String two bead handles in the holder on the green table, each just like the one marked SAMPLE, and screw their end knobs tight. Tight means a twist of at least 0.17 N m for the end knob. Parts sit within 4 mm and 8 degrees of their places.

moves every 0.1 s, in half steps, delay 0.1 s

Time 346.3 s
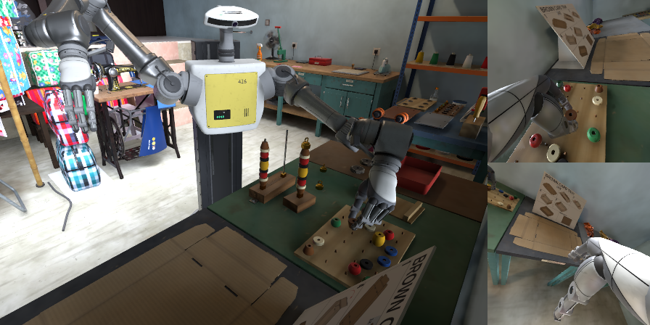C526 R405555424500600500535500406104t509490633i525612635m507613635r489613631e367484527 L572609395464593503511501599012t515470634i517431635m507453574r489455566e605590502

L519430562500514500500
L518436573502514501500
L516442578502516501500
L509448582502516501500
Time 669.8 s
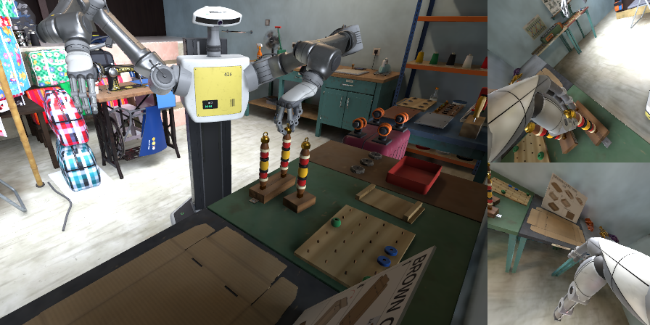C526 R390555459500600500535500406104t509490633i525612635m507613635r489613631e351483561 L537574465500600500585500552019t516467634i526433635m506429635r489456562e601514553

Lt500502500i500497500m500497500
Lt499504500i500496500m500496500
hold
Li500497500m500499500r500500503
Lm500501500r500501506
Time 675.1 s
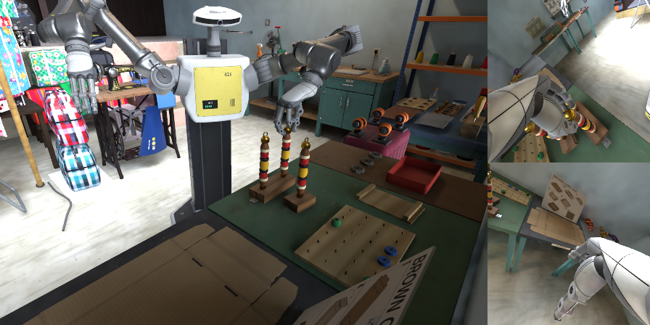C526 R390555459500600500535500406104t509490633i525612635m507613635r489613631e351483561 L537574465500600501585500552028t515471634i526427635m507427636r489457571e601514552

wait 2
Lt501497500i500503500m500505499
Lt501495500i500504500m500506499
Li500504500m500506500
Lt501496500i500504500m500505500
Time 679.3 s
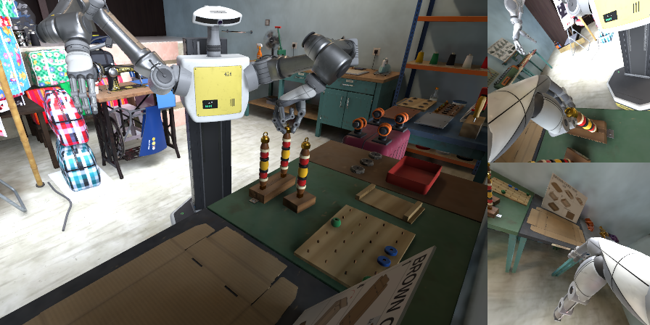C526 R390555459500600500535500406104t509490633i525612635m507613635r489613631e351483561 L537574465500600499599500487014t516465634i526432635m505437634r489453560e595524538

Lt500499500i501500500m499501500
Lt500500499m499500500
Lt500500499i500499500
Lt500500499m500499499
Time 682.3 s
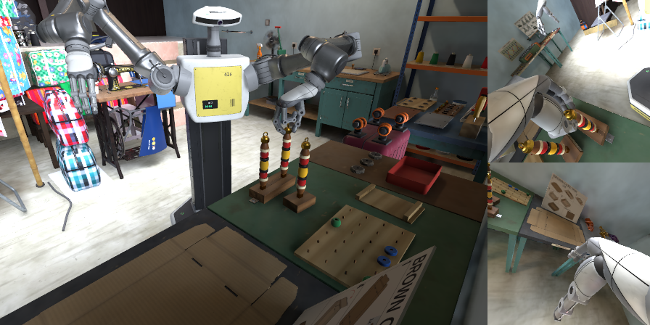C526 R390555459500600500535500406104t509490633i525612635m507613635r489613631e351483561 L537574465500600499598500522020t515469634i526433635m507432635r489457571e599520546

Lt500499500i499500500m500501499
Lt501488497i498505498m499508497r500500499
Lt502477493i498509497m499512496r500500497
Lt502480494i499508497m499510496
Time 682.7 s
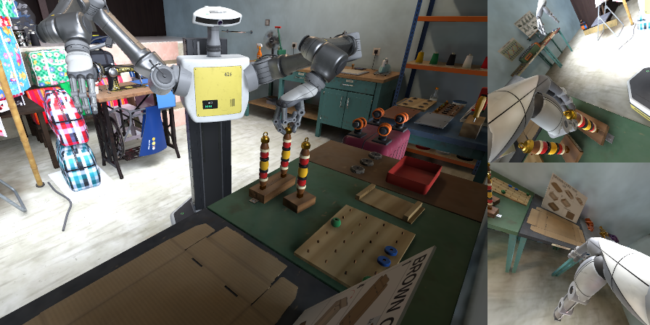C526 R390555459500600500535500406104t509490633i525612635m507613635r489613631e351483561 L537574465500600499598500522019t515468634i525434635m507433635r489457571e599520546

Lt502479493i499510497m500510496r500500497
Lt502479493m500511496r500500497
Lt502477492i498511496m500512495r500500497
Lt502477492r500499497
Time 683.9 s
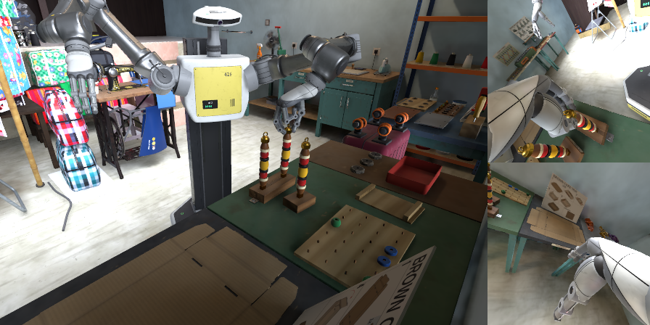C526 R390555459500600500535500406104t509490633i525612635m507613635r489613631e351483561 L537574465500600499599500513015t516466634i526436635m506434635r489454561e599521545

L502498501501540498500t502471488i497513494m500516492
L501498503500542500500t502471488i497514494
L501498503500534500500t501472489i497516494
L501498503t501472489m499515493
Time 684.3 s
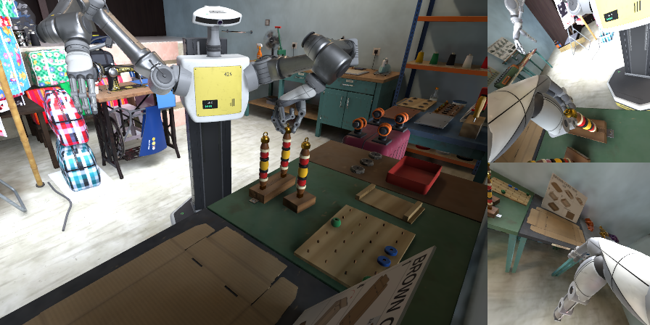C526 R390555459500600500535500406104t509490633i525612635m507613635r489613631e351483561 L537574465500600499599500488015t516465633i526434635m507434635r489454561e595524539

Lt501472488
Lt501472489
Lt501472489
L501498503500510500500t501472489
L501498503500522500500t501472489
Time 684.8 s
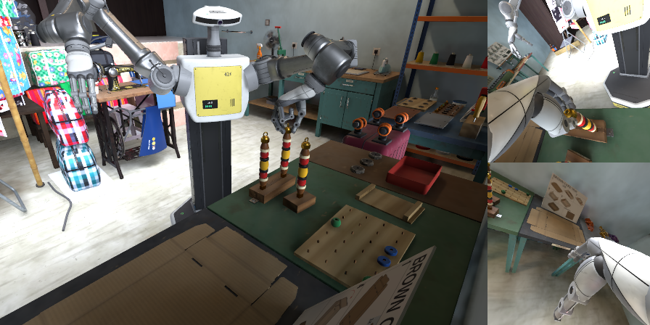C526 R390555459500600500535500406104t509490633i525612635m507613635r489613631e351483561 L537574465500600499598500481015t516465633i526434635m506435635r489454561e594525537

L501498503500532500500t501472489e475506473
L501498503500538500500t501472489
L501498503500532500500t501472488i496518493m500512494
Lt501472489
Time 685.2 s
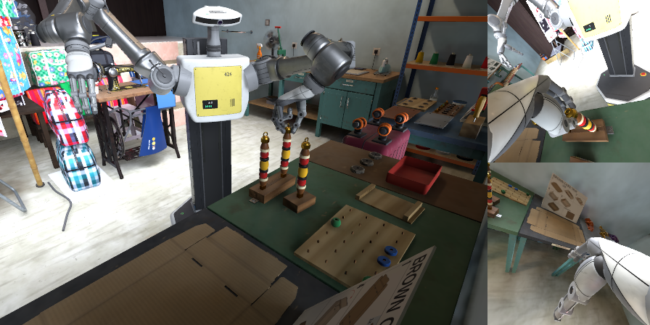C526 R390555459500600500535500406104t509490633i525612635m507613635r489613631e351483561 L537574465500600499594500465014t516465633i527433635m506436634r489454561e590526532

Lt500475490i496518493m501507496r500499499
Lt499481494i497515495m501504499
Lt499477492i497517494m501506498
Lt499488497i499509498m500503499
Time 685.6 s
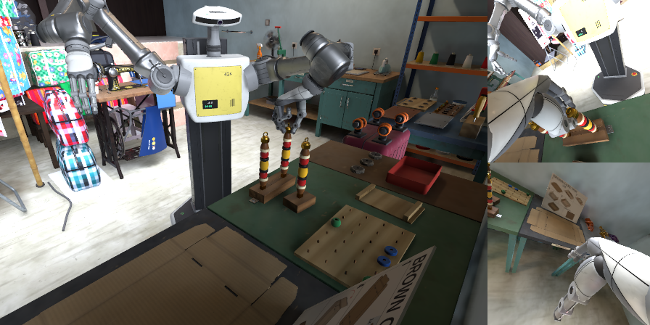C526 R390555459500600500535500406104t509490633i525612635m507613635r489613631e351483561 L537574465500600500590500456014t516466634i526433636m507438634r489453560e589527531

Lt500499500i500501500m499501499r500501501
Lt500500499i500499500m499500499
Lt500500499m499499499
Lt500500499i500499499
Li500499500m500498500
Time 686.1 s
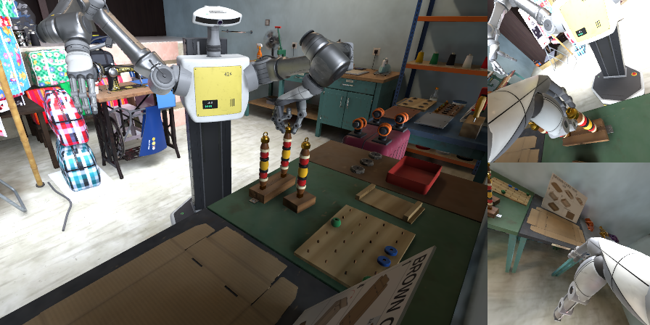C526 R390555459500600500535500406104t509490633i525612635m507613635r489613631e351483561 L537574465500600500590500456018t516468633i526431636m505437633r489454561e589527531

Lt499504500i499495500m500494501
Lt499505501i499496500m501491501r500502505
Lt499504501i499498500m501493501r500501506
Lt500501501m501496501r500501506
L501498503500494500500r500501506
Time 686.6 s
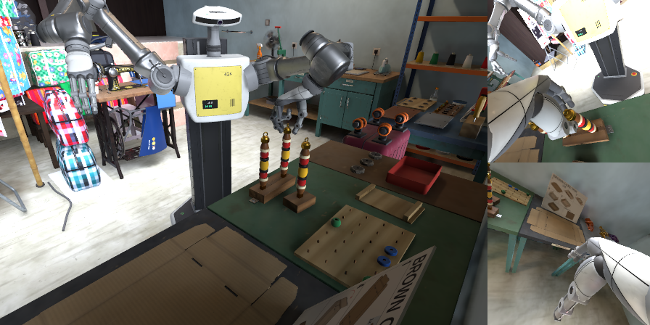C526 R390555459500600500535500406104t509490633i525612635m507613635r489613631e351483561 L537574465500600499590500456028t515472634i525427636m506429634r489456564e589527531

L501500503500484500500
L503500504500464500500r500501503
L503498504498440499500r500500502e536480544
L502496505498426499500
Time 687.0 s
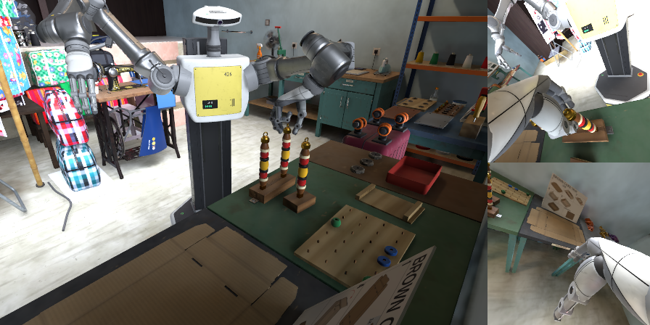C526 R390555459500600500535500406104t509490633i525612635m507613635r489613631e351483561 L537574465500600500594500467028t515472634i525427636m507428635r489457570e591527533

L500496504499420502500e538464563
L500498504499436502500
hold
L501498503497490501500
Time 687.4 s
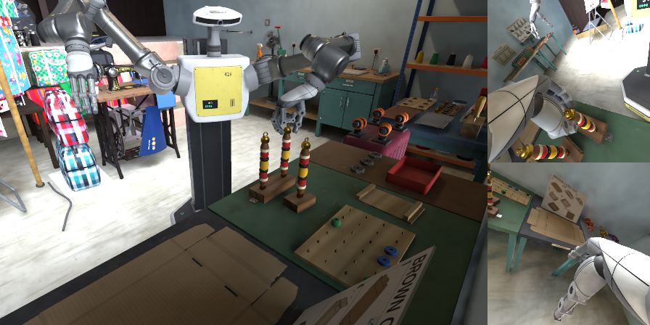C526 R390555459500600500535500406104t509490633i525612635m507613635r489613631e351483561 L537574465501600500598499517028t515472634i525427636m507428635r489456572e598520545

hold
hold
hold
L501498503
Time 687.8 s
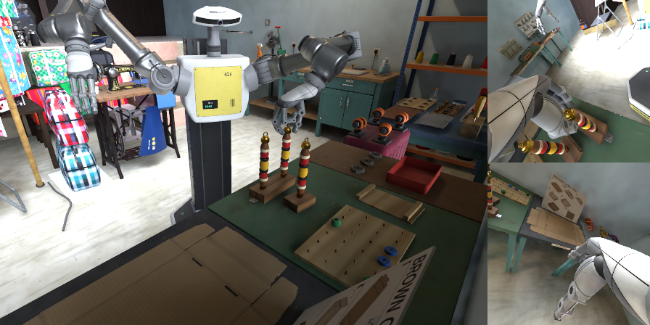C526 R390555459500600500535500406104t509490633i525612635m507613635r489613631e351483561 L537574465501600500598499522028t515472634i525427636m507428635r489456572e599519546

L499498502
hold
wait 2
Lt501496500i500505500m500503500
Lt501494500i500506500m500505500
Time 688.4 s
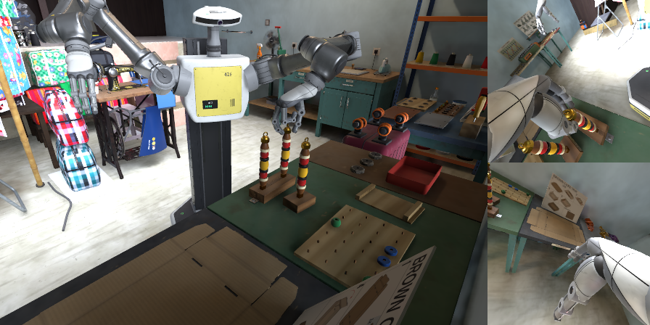C526 R390555459500600500535500406104t509490633i525612635m507613635r489613631e351483561 L537574465501600499598500522028t515472634i525427636m507428635r489456572e599519546

Li500507500
Lt501495500i500507500m500505500
Lt500499500i500502500m500501500
Lt501487496i499506498m500505498r500500498
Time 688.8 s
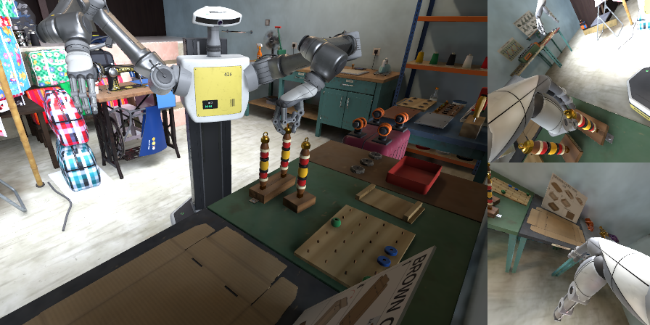C526 R390555459500600500535500406104t509490633i525612635m507613635r489613631e351483561 L537574465501600499598500522019t515468635i525433636m507432636r489456572e599519546

L502498501t503474491i498511495m500510495r500500497
Lt504466486i498516493m499515493
L501498503t503469487r500500497
Lt503468487i497517494m499516493r500500497
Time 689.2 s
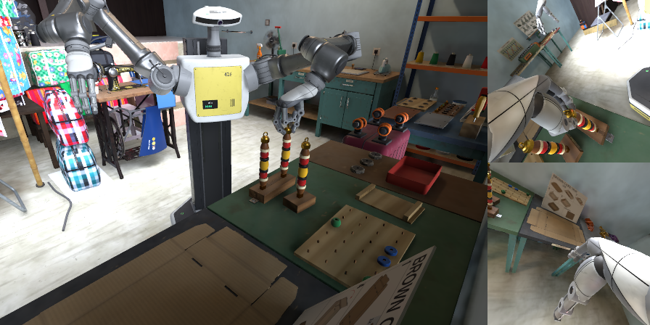C526 R390555459500600500535500406104t509490633i525612635m507613635r489613631e351483561 L537574465501600500598500522016t516465634i526435635m507432635r489456569e599519546

Lt503469487r500500497
Lt502476491i497512496m500513494r500499497
Lt502478492i497511496m500512495r500499497
Lt502478492r500499497
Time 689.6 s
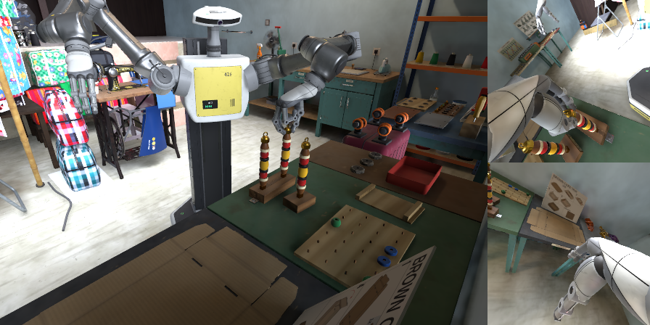C526 R390555459500600500535500406104t509490633i525612635m507613635r489613631e351483561 L537574465501600499598500522014t516465634i526436635m506432635r489456565e599519546

Lt502478492r500499497
Lt502478492i498511496r500499497
Lt502478492r500499498
Lt501488497i499506498m500506498r500500499
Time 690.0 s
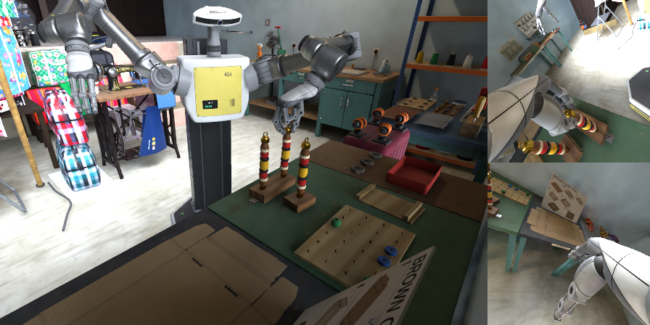C526 R390555459500600500535500406104t509490633i525612635m507613635r489613631e351483561 L537574465501600500598500522015t516465634i526435635m506432635r489455561e599519546

Lt500501500i499500500m500501500r500501502
Li499499500m500499500
hold
Lt500500499i500499500m500499500
L501498503i500499500m500499500
Lt499504500i500495500m500495500
Lt499505500i500492499m500494499r500501504
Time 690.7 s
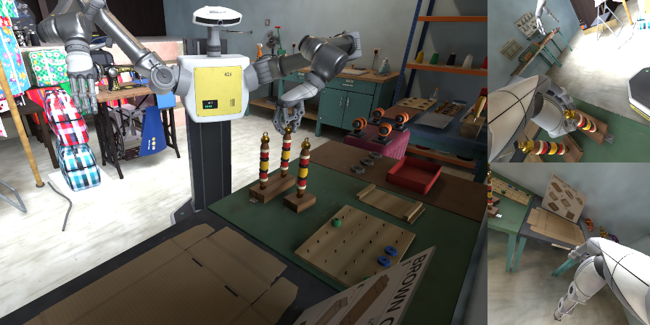C526 R390555459500600500535500406104t509490633i525612635m507613635r489613631e351483561 L537574465501600499598500522020t516468634i526433636m506430636r489455563e599519546

Lt499504500i500494499m501496499r500501506
Lt500501500i500498500m501500500r500501506
Lr500500505
hold
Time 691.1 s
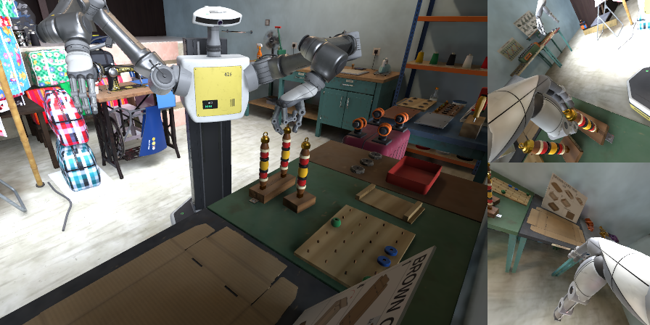C526 R390555459500600500535500406104t509490633i525612635m507613635r489613631e351483561 L537574465501600499598500522030t515472634i526427635m507426635r489457569e599519546

Lm500501500
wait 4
L501500503
hold
hold
hold
Lt500497500i500504500m500503500
Lt501496500i500505500m500505500
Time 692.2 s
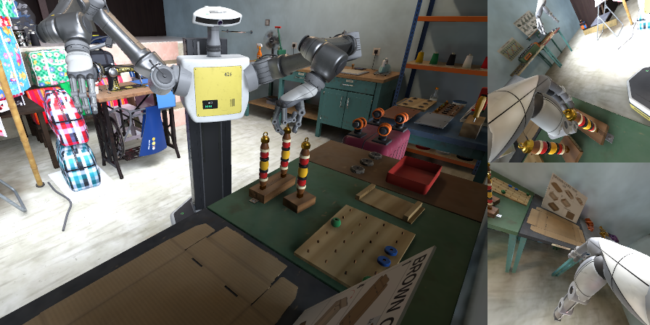C526 R390555459500600500535500406104t509490633i525612635m507613635r489613631e351483561 L537574465501600499598500522028t515471634i526427635m507427635r489456571e599519546

Lt501496500i500505500m500505500
Lt501496500i500505500m500505500
Lt500499500i500505500m500505500
Li500501500m500501500
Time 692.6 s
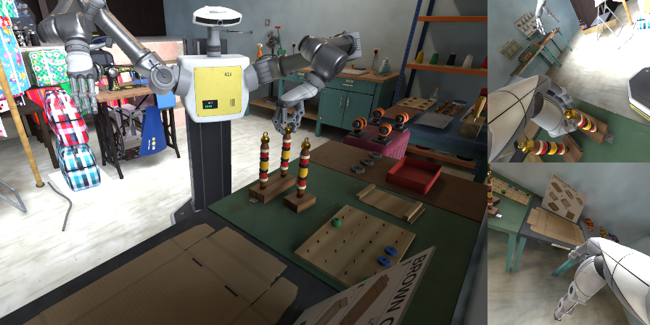C526 R390555459500600500535500406104t509490633i525612635m507613635r489613631e351483561 L537574465501600499598500522019t515468634i526433636m507432636r489456571e599519546

Lt501487496i499505498m500505497r500500499
Lt503474491i498510496m499510495r500500497
Lt504467487i497515494m499514493
Lt503470488r500500497
Lt503470488i497516494m499516493r500500497
Lt503470488i498516494r500500497
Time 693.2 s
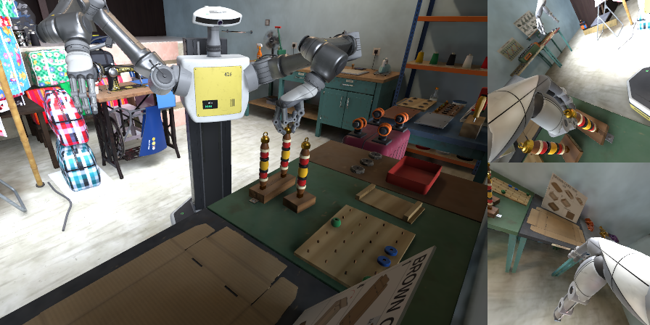C526 R390555459500600500535500406104t509490633i525612635m507613635r489613631e351483561 L537574465501600500598500522016t516465634i525434635m506433635r489456568e599519546

Lt503470488r500499497
Lt503470487m500514493r500499497
Lt503470488r500499497
Lt503470488r500499497
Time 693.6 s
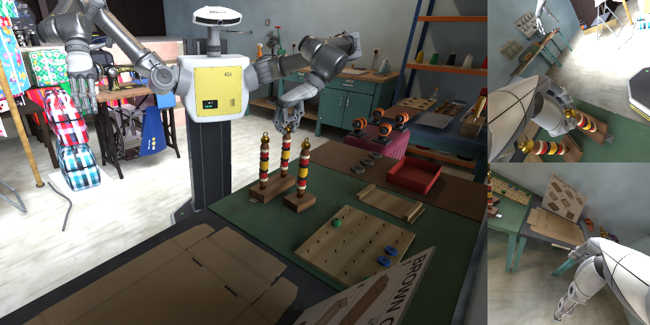C526 R390555459500600500535500406104t509490633i525612635m507613635r489613631e351483561 L537574465501600500598500522015t516465634i526434635m505434635r489455564e599519546

Lt502470488
Lt502470488r500499498
Lt502470488r500499499
L501498503500508500500t502470488
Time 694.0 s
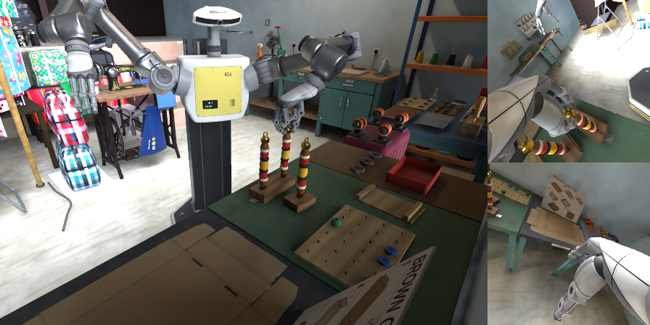C526 R390555459500600500535500406104t509490633i525612635m507613635r489613631e351483561 L537574465501600499598500522015t516465634i526434635m505434635r489454561e599519546

L502498501502522501500t502470488
L502498501502532501500t502470488m500514494
L502498501500538500500t502470488
L501498503500540500500t502470488i496517494
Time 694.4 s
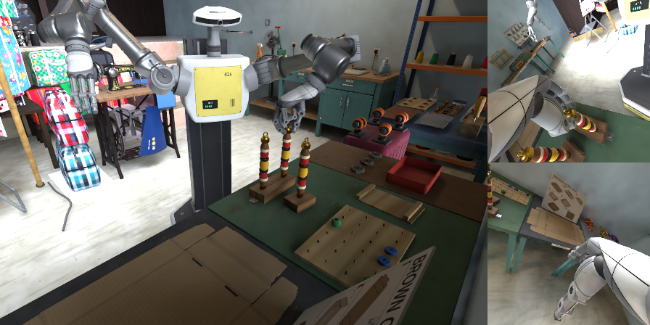C526 R390555459500600500535500406104t509490633i525612635m507613635r489613631e351483561 L537574465500600500600500505015t516465634i526434635m505435635r489454560e598522543

L501498503500542500500t502471488m501513494e474514463
L501498503500534500500t502471488i496518493
Lt501471488
Lt501471488m500512495
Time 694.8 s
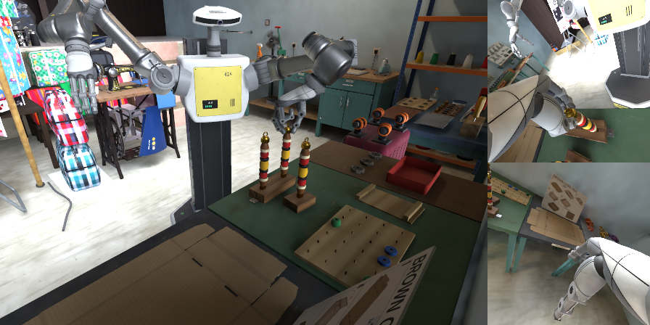C526 R390555459500600500535500406104t509490633i525612635m507613635r489613631e351483561 L537574465500600500598500482015t516465634i525433636m506435635r489454560e594525537

Lt501471488i497520492m500510495
Lt501471487
Lt500485495i499510497m500505498
Lt500500501i499500500m499500500
Lt500501500i499499500m500499500
Li499499500
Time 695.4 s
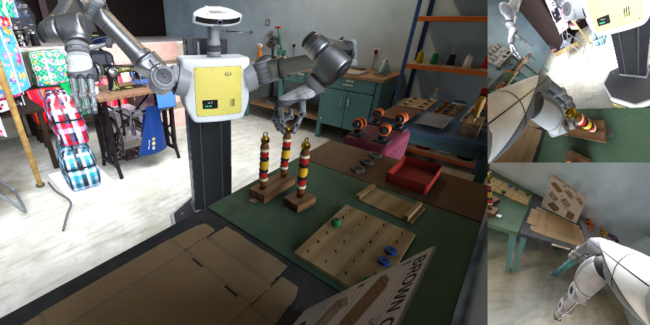C526 R390555459500600500535500406104t509490633i525612635m507613635r489613631e351483561 L537574465500600500598500480017t516467634i526432636m506436635r489454560e593525536

Lt500500499i500499500m500499500
Li500499500m500499500
Lt499504500i500495500m500494500
Lt499505500i500496499m500492500r500502505
Lt499504500i500498499r500501506
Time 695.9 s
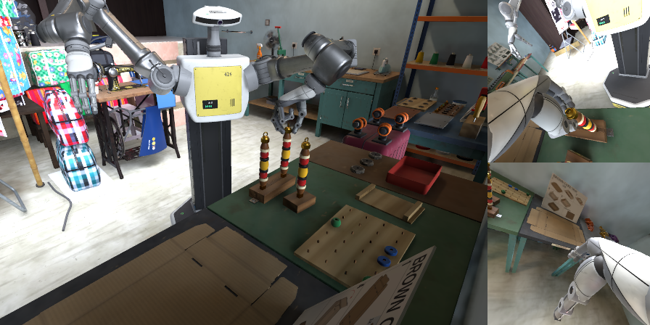C526 R390555459500600500535500406104t509490633i525612635m507613635r489613631e351483561 L537574465500600500598500480023t515469634i525428636m506432635r489454560e593525536

Lt500501500m500497500r500501506
L501498503500494500500r500501506
L501498503500484500500
L501498503500462500500r500501504
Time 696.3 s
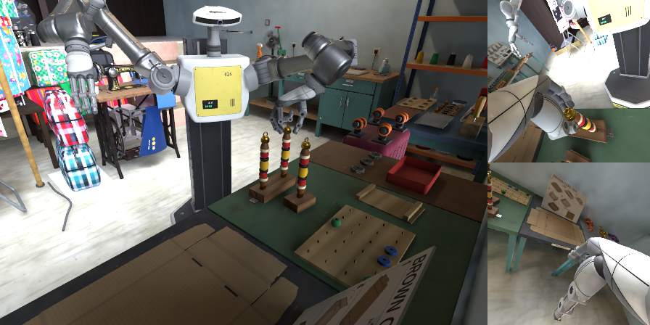C526 R390555459500600500535500406104t509490633i525612635m507613635r489613631e351483561 L537574465500600500599500483029t515472634i525427635m506427635r489456569e593525536

L500498504500436500500e530474548
L499498506499438502500
L501496507497466501500
L501498503497490501500
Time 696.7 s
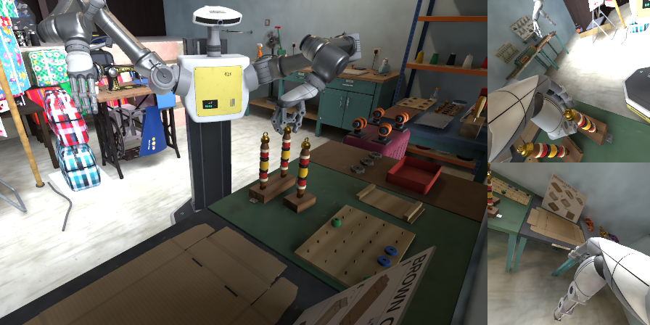C526 R390555459500600500535500406104t509490633i525612635m507613635r489613631e351483561 L537574465500600501598500520029t515472634i525427635m506427635r489456571e598520544

hold
hold
hold
Li500501500
